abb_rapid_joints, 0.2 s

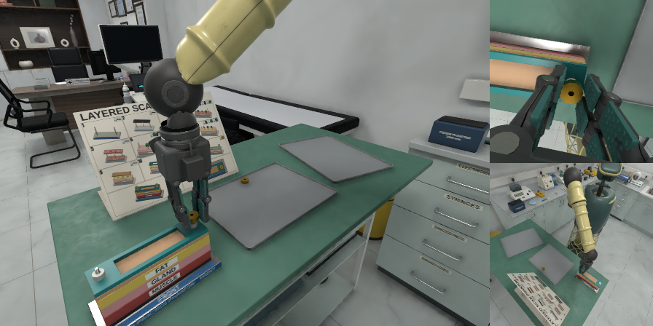R joints 138 -4 35 97 -27 -48 71, 704 110 133, 0 0 -100, -39 -92 0, 24. Torso joints 626. Camera 404 385 431, 48 -75 -44, -85 -53 -2
MoveAbsJ [138.2,-4.3,34.8,96.9,-26.9,-48.2,70.9], vmax, fine, tool0;
g_MoveTo 24.0;
Set_torso [626.0];

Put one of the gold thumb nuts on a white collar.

MoveAbsJ [141.1,-8.8,29.9,97.1,-17.3,-46.0,90.1], vmax, fine, tool0;
g_MoveTo 0.3;
